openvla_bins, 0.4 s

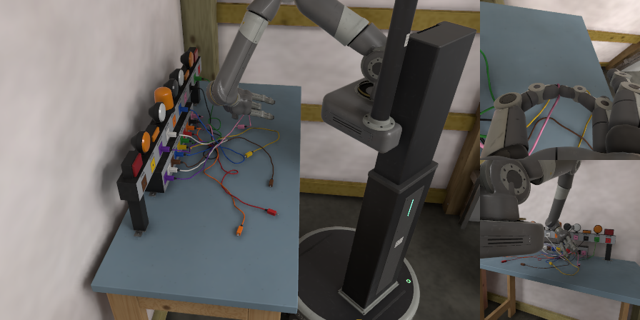R 31 -201 1641, 33 9 94, 94 5 -33, 0, tips 0 -14 158, 30 95 176, 0 7 161, -30 95 176. Base. Camera 1778, 0 -80 -60

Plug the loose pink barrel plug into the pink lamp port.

142 156 138 128 133 132 0 128 128 128 128 128 128 128 128 128 128 128 128 128 128 128
